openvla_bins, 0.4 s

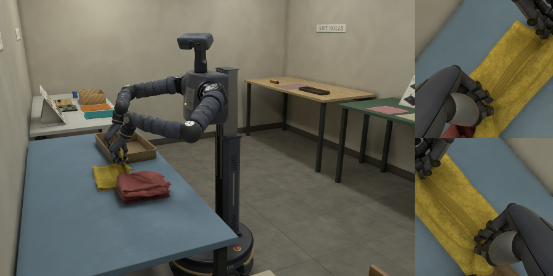R -470 63 1896, 23 90 36, -74 40 -54, 0, tips 15 37 124, 22 53 126, 2 49 126, -13 47 121, -28 49 109. L -406 110 1747, 22 90 38, 97 -23 -2, 0, tips 15 -38 125, 22 -53 126, 3 -51 127, -13 -47 121, -27 -49 109. Base. Camera 724, -1 -96 -30

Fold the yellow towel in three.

105 151 124 135 132 114 0 128 128 128 128 128 128 128 128 128 128 128 128 128 128 128 105 150 124 134 131 112 0 128 128 128 128 128 128 128 128 128 128 128 128 128 128 128 128 128 128
